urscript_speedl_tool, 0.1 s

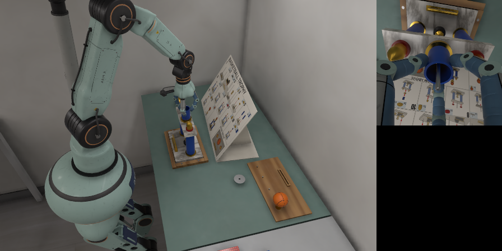R -47 780 982, 0 100 0, 16 0 99, 35, tips 0 -26 146, 21 13 146, -23 12 146. Base. Camera 1010, -3 66 75, 100 4 0

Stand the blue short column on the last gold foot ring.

speedl(in_tool([0.000, 0.001, 0.026, 0.00, 0.00, 0.00]), a=5)
rq_move(220)
set_thumb([0.000, 0.000, 0.000])
set_index([0.000, 0.000, 0.000])
set_middle([0.000, 0.000, 0.000])
set_base([0.000, 0.000, 0.00])
